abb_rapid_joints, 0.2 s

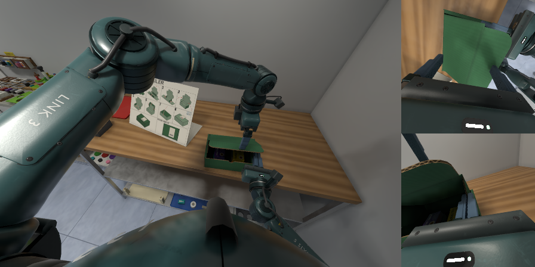R joints -7 25 -35 113 -73 -46 92, 472 -184 104, 99 -11 1, -11 -99 -8, 2. L joints 109 -12 -118 63 117 -70 -26, 493 -107 200, 10 0 -100, -99 4 -10, 109. Torso joints 442. Base. Head 6 44. Camera 111 9 554, 72 8 -69, 10 -99 0
T_ROB_R: MoveAbsJ [-6.8,25.1,-35.1,112.6,-72.6,-46.4,92.0], vmax, fine, tool0;
T_ROB_R: g_MoveTo 1.8;
T_ROB_L: MoveAbsJ [109.3,-11.8,-117.9,63.3,117.3,-70.3,-25.7], vmax, fine, tool0;
T_ROB_L: g_MoveTo 109.5;
Set_torso [441.9];
Set_base [0.0,0.0,0.0];
Set_head [6.0,44.0];

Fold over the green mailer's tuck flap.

T_ROB_R: MoveAbsJ [-6.7,24.9,-35.0,112.7,-71.8,-46.6,91.1], vmax, fine, tool0;
T_ROB_R: g_MoveTo 0.1;
T_ROB_L: MoveAbsJ [106.1,-12.3,-117.9,61.4,117.7,-71.1,-27.0], vmax, fine, tool0;
T_ROB_L: g_MoveTo 109.6;
